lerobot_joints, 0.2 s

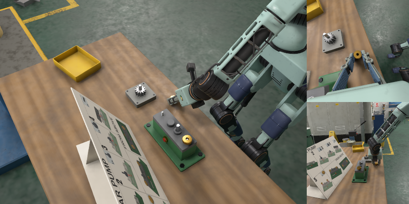R joints -37 46 -25 99 -26 49 123, 529 -11 26, 5 -62 -79, -100 -8 0, 28. Torso joints 333. Camera 926 619 840, -29 -60 -75, -89 45 -1
{"j1.pos": -36.8, "j2.pos": 46.4, "j3.pos": -24.7, "j4.pos": 99.4, "j5.pos": -26.1, "j6.pos": 49.4, "j7.pos": 122.5, "grip.pos": 20, "t1.pos": 332.6}

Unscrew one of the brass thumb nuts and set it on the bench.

{"j1.pos": -36.8, "j2.pos": 46.5, "j3.pos": -24.6, "j4.pos": 99.4, "j5.pos": -26.1, "j6.pos": 49.4, "j7.pos": 122.5, "grip.pos": 29, "t1.pos": 332.6}
